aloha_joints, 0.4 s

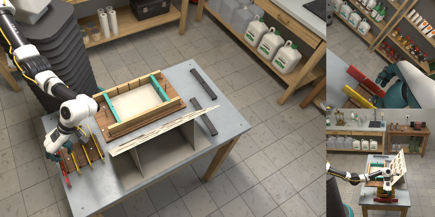R joints 45 30 49 -15 -107 102, 444 -601 106, 0 0 -100, -63 -78 0, 25, tips 15 27 124, 24 67 125, 6 67 125, -10 40 67, -21 40 59. Torso joints 391. Base. Camera 878 -853 970, -12 55 -83, 96 27 4
[0.783, 0.531, 0.857, -0.261, -1.866, 1.780, 0.26, 0.015, 0.027, 0.124, 0.024, 0.067, 0.125, 0.006, 0.067, 0.125, -0.010, 0.040, 0.067, -0.021, 0.040, 0.059, 0.391, 0.000, 0.000, 0.000]

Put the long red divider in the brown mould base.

[0.752, 0.571, 0.849, -0.209, -1.886, 1.855, 0.26, 0.015, 0.026, 0.124, 0.024, 0.067, 0.125, 0.006, 0.067, 0.125, -0.010, 0.040, 0.067, -0.021, 0.040, 0.059, 0.391, 0.000, 0.000, 0.000]
